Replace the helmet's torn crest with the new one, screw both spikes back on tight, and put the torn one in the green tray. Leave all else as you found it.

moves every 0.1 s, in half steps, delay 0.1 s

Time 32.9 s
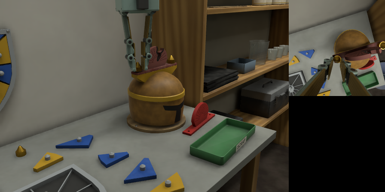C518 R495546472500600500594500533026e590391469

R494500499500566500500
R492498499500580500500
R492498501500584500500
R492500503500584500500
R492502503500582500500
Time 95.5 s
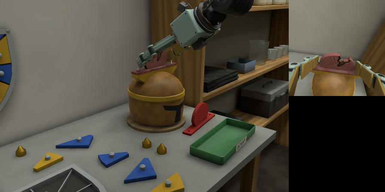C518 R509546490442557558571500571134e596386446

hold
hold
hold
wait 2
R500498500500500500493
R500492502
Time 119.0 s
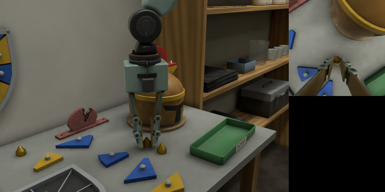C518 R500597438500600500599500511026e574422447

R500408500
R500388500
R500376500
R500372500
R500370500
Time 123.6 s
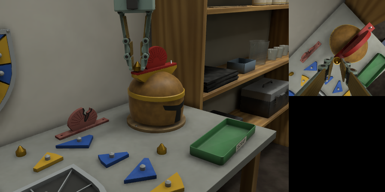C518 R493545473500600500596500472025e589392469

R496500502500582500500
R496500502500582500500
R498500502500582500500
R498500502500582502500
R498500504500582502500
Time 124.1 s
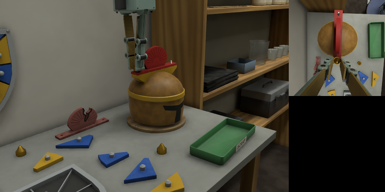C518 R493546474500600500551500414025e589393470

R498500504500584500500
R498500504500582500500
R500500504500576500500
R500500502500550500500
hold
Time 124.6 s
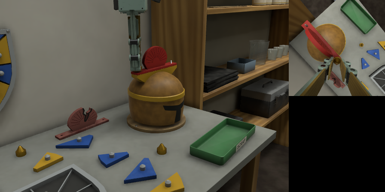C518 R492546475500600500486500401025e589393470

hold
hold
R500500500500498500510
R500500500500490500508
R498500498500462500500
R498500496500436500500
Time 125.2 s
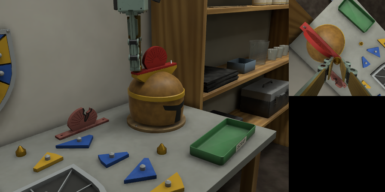C518 R492546474500600500497500400033e589393470

R500500496500424500500
R500500496500420500500
R499500494500420500500
R501500494500422500500
R503500494500422500500
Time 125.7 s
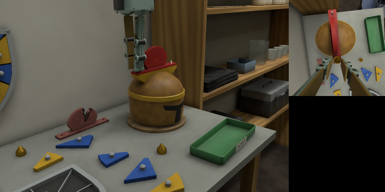C518 R492546473500600500558500418033e589393470

R504498496500420500500
R504500496500420500500
R506500495500422500500
R506500497500422500500
R506500497500422500500
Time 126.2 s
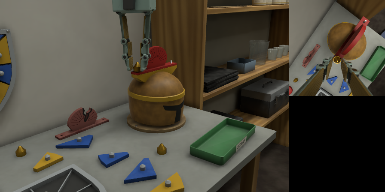C518 R493546472500600500599500485033e589392469

R506500499500422500500
R508500499500426500500
R506500499500454500500
R502500500500484500500
hold
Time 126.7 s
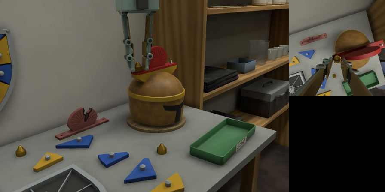C518 R495546472499600500594500534033e590391469

hold
R500500500500504498483
R498500500500512498500
R496500500500540500500
R494500499500568502500
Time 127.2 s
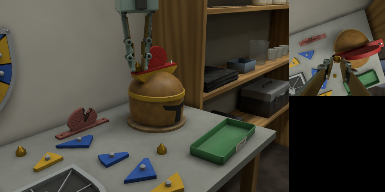C518 R494546472500600500596499528027e590392469

R492500501500580500500
R492500501500582500500
R492500503500582502500
R492500503500582502500
R492500505500582502500
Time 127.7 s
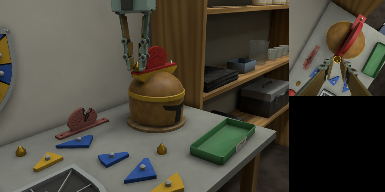C518 R493546472501600500590499456027e589393469

R494500505500582502500
R495500507500582502500
R495500507502582500500
R497500508502582500500
R499500508502582502500
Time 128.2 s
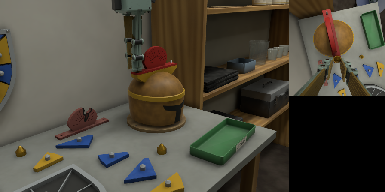C518 R491546474501600500528500404027e588395470

R499500508500584502500
R501500508502584500500
R501500506502568498500
R500500504500536500500
hold
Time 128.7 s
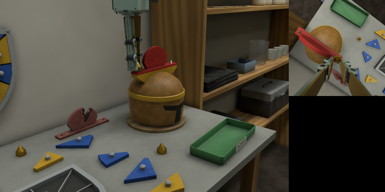C518 R491546475500600500466500406027e588394471

R500500500502502500500
hold
hold
R500500500500496500510
R500500498500486500506
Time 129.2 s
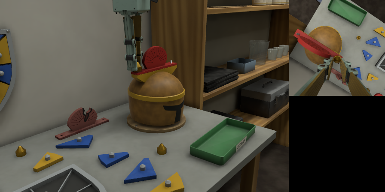C518 R491546475500600500466500406027e588394471

R500500496502460500500
R497500494502434500500
R499500492500420500500
R501500492500418500500
R503500492500418500500
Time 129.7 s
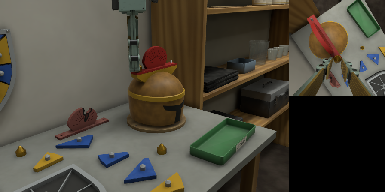C518 R491546474500600500522500403033e588394470

R503500492500418500500
R503500494500418500500
R503500494500418500500
R506500495500418500500
R506500497500418500500
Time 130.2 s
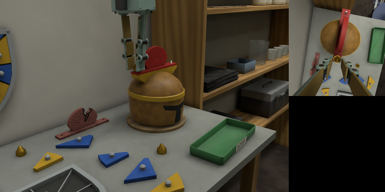C518 R492546472500600500584500445033e589393469

R508500497500418500500
R508500497500418500500
R508502499500418500500
R508500501500418500500
R506498501500430498500
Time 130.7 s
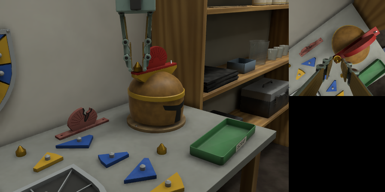C518 R494546472499600500599500510033e590392469

R504498502500462498500
hold
R500500500500500500500
hold
R500502500500502500483
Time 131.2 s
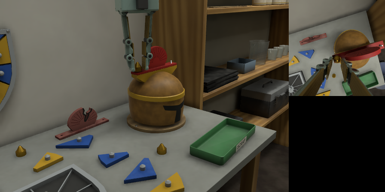C518 R495546472500600500594500535033e590392469

R500500500500506500500
R498500500500520500500
R496500498500548500500
R494500499500572500500
R492500499500582500500
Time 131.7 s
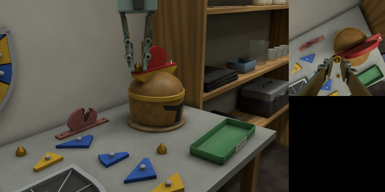C518 R494546472500600500600500503027e589392469

R492500501500582500500
R492500503500582500500
R492500503500582500500
R492500505500582500500
R494500505500582500500
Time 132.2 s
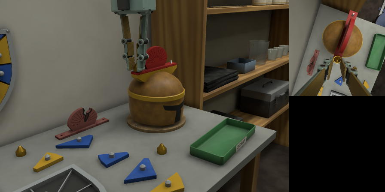C518 R492546472500600500574500433027e588394469

R495500507500582500500
R495500507500582500500
R497500506500582500500
R497500508500582500500
R499500508500582500500
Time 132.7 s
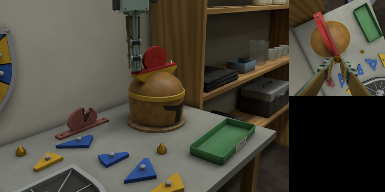C518 R491546474500600500507500400027e588394470

R501500508500580500500
R501500506500560500500
R500500502502528500500
hold
R498500500500500500500
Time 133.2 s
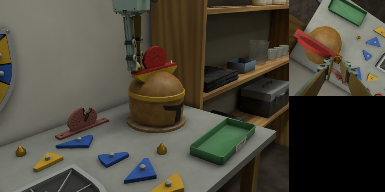C518 R491546475500600500466500406027e588394471

hold
R500500500
hold
hold
hold
hold
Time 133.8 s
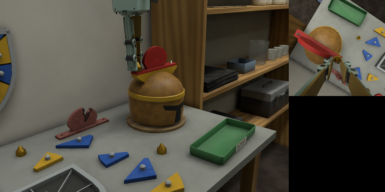C518 R491546475500600500466500406027e588394471

R500500500500496500510
R498500498500488500506
R498500496500460502500
R499500494500434500500
R501500492500420500500
R499500492500416500500
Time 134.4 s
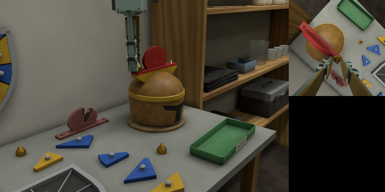C518 R491546475500600500492500400033e588394471

R503500492500418500500
R503498494500418500500
R503500494500418500500
R503500494500418500500
R506500495500418500500
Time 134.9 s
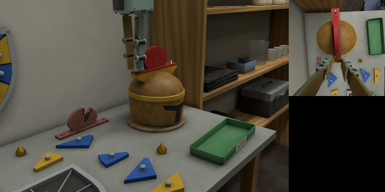C518 R492546472500600500569500428033e588394469

R508500495500418500500
R508500497500418500500
R508500497500418500500
R508500499500418500500
R508500501500418500500
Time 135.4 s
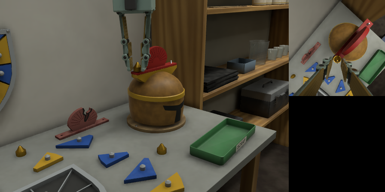C518 R494546471500600500600500495033e590392469

R506500501500430500500
R504500502500462500500
hold
hold
R498500500500506498483
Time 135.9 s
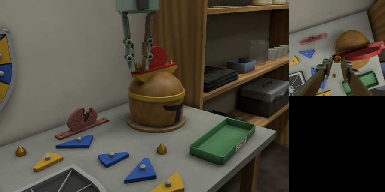C518 R495546472500600500594500535033e590391469

R498500500500514500500
R496500500500538500500
R494500499500566500500
R492502499500580500500
R492502501500582500500
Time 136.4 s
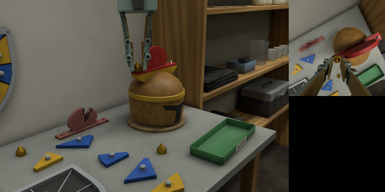C518 R494546472500600500600500500026e589392469

R492502501500582500500
R492502503500584502500
R492502505500582502500
R494500505500582502500
R495500507500582502500
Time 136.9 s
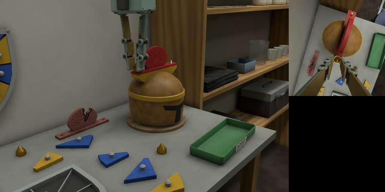C518 R492546472501600500572500431026e588394469

R495500507500582502500
R497502506500582502500
R497502506500582500500
R499502508502582500500
R499502508502582500500
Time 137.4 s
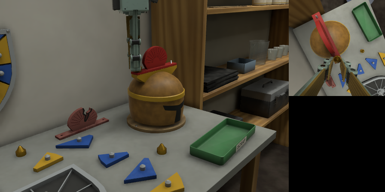C518 R491546474500600500505500400026e588395471

R501502506500570502500
R500500504500538502500
hold
hold
R500500500500496500510
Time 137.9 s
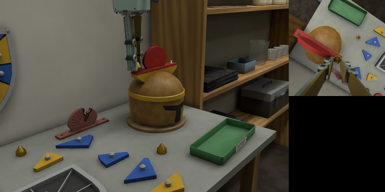C518 R491546475500600500466500406025e588394471

R500500498500488500507
R500500496502462500500
R497500494502434500500
R499500492500420500500
R501500492500416500500
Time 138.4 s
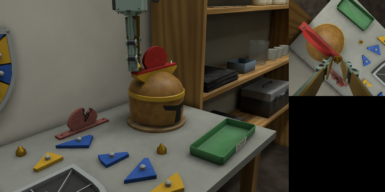C518 R491546474500600500500500400033e588394470

R503500492500416500500
R503500492500418500500
R503500494500420500500
R503500494500418500500
R506500495500418500500
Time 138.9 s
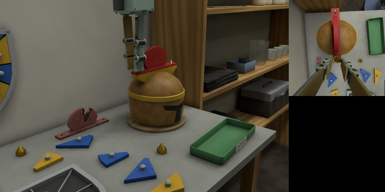C518 R492546472500600500569500427033e589393469

R508502497500418500500
R508500497500418500500
R508500497500418500500
R508500499500418498500
R508500501500418498500
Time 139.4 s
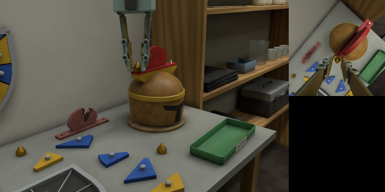C518 R493546472499600500599501488033e589392469

R506500501500430500500
R504500500500462500500
hold
hold
hold
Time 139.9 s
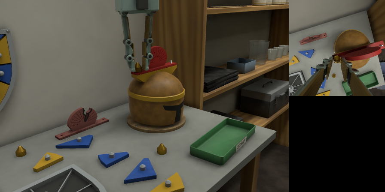C518 R495546472500600500594500535033e590392469

R500500500500504500483
R498500500500512500500
R496500500500540500500
R494500501500568500500
R492500501500580500500
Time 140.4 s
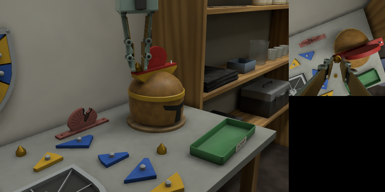C518 R494546472500600500598500522026e590392469

R492500501500582500500
R492500503500582502500
R492500503500582500500
R494500505500582500500
R495500507502582500500
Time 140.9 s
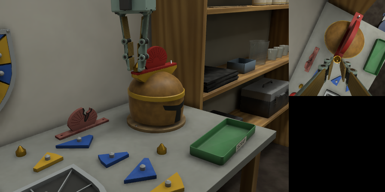C518 R492546472500600500582499443025e589394469

R495500507502582500500
R497500506502582500500
R497500508500582502500
R499500508500582502500
R499500508502582500500
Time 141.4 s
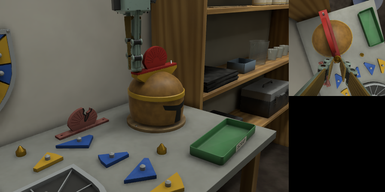C518 R491546474500600500527499404025e588394470

R501500508502582500500
R501500506502570500500
R500500504502538500500
R500500502500512500500
hold
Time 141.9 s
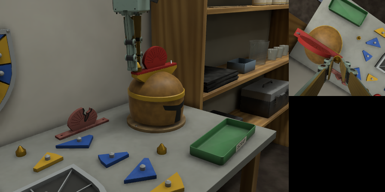C518 R491546475500600500466500406025e588394471

hold
R500500500500496500510
R500500498500486500508
R500500496500460500500
R499500494500434500500
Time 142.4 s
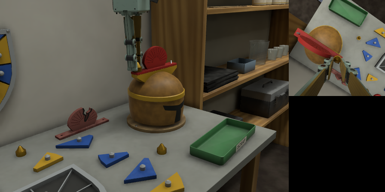C518 R491546475500600500473500404031e588394471

R499500492500420500500
R501500492500418500500
R501500492500418500500
R503500492500416500500
R503500494500416500500
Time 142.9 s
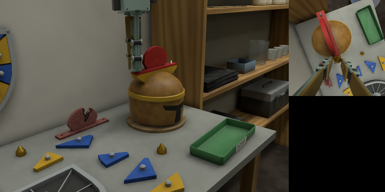C518 R491546473500600500544500410033e588394470

R505500493500418500500
R506500495500418500500
R506500495500420500500
R508500497500420500500
R508500499500418500500
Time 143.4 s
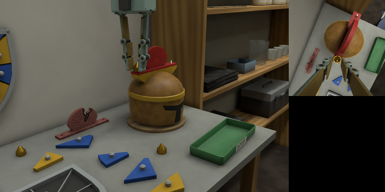C518 R493546472500600500594500465033e589393469

R508500499500416500500
R508500501500418500500
R506500501500430500500
R504500502500462500500
hold
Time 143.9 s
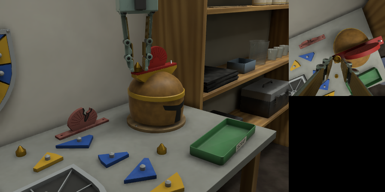C518 R495546472500600500596500530033e590392469

hold
hold
R500500500500504500483
R498500498500514500500
R496500498500540500500
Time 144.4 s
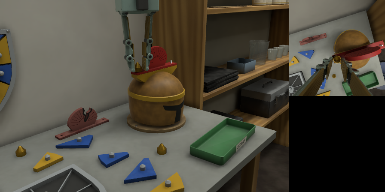C518 R495546472500600500595500533033e590392469

R494500499500566500500
R492500501500580500500
R492500501500582500500
R492500503500582500500
R492500503500582500500
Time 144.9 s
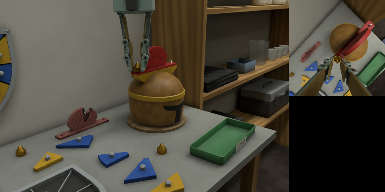C518 R493546472500600500597500477026e589393469

R494500505500582500500
R495500507500582500500
R495500507500582502500
R497500506500582502500
R497500506500582500500
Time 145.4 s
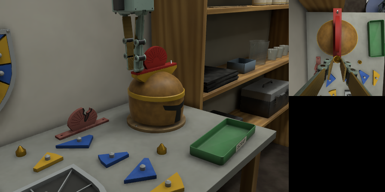C518 R491546473500600500549500413026e588394470

R499500508500582500500
R499500508500582500500
R501500508500582502500
R501500506500570500500
R500500504500538500500
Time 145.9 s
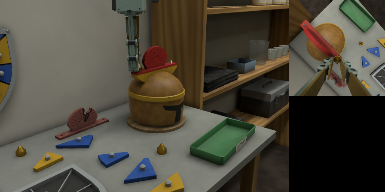C518 R491546475500600500482500402026e588394471

hold
hold
R500500500500496500510
R500500498500488500506
R500500496500460500500
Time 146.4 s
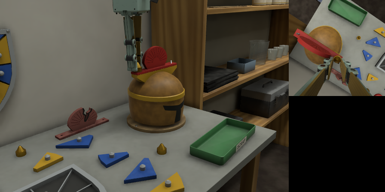C518 R491546475500600500467500406026e588394471

R499500494500434500500
R499500492500420500500
R501500492500418500500
R501500492500416500500
R503500494500418500500
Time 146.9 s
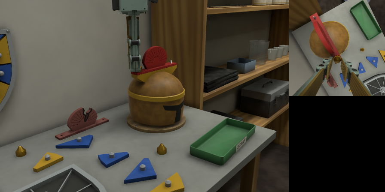C518 R491546474500600500530500404032e588394470

R503500494500418500500
R505500493500418500500
R505500493500418500500
R506500495500418500500
R508500497500418500500
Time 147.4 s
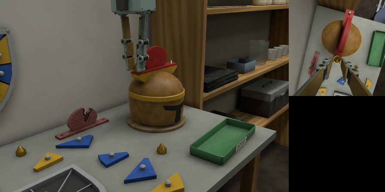C518 R492546472500600500587500451032e589393469

R508500499500418500500
R508500499500418500500
R508500501500418500500
R506500501500432500500
R504500502500462500500
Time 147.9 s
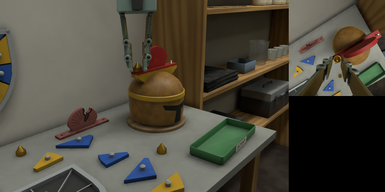C518 R494546472500600500598500518032e590392469

hold
hold
R500500500500504500483
R498500500500512500500
R496500498500540500500
